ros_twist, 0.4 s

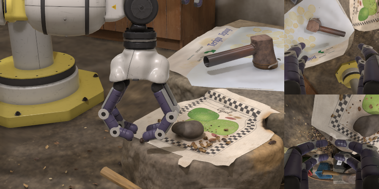R 914 -283 231, 10 -14 -98, 83 56 0, 22, tips 29 -24 210, 29 24 211, -29 23 211, -29 -24 211. L 751 273 498, 0 0 -100, -15 -99 0, 202, tips 29 117 235, 29 -117 235, -29 -117 235, -29 117 235. Camera 1685 -1052 813, -65 66 -39, 72 69 -3

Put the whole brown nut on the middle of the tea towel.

right_twist: {linear: {x: -0.002, y: -0.001, z: -0.023}, angular: {x: 0.00, y: 0.00, z: 0.00}}
right_gripper: {position: 0.023}
right_thumb: {thumb_x: 0.000, thumb_y: 0.000, thumb_z: 0.000}
right_index: {index_x: 0.000, index_y: 0.000, index_z: 0.000}
right_middle: {middle_x: 0.000, middle_y: 0.000, middle_z: 0.000}
right_ring: {ring_x: 0.000, ring_y: 0.000, ring_z: 0.000}
left_twist: {linear: {x: 0.000, y: 0.000, z: 0.000}, angular: {x: 0.00, y: 0.00, z: 0.00}}
left_gripper: {position: 0.202}
left_thumb: {thumb_x: 0.000, thumb_y: 0.000, thumb_z: 0.000}
left_index: {index_x: 0.000, index_y: 0.000, index_z: 0.000}
left_middle: {middle_x: 0.000, middle_y: 0.000, middle_z: 0.000}
left_ring: {ring_x: 0.000, ring_y: 0.000, ring_z: 0.000}
